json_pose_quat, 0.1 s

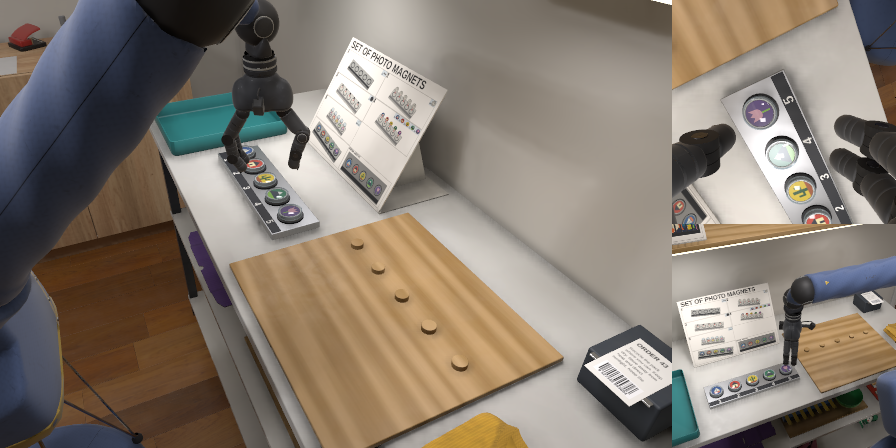R 631 38 167, 1 1 -100, -88 47 0, 79, tips 0 -51 176, 15 50 178, -15 50 178. Base. Camera 338 -868 672, 36 74 -57, 90 -44 0
{"arm": {"position": [0.631, 0.038, 0.167], "rotation": [0.004, -0.513, 0.858, 0.001], "gripper": 0.079, "thumb": [0.000, -0.051, 0.176], "index": [0.015, 0.050, 0.178], "middle": [-0.015, 0.050, 0.178]}, "base": [0.000, 0.000, 0.000]}

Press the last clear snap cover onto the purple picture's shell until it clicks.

{"done": true}
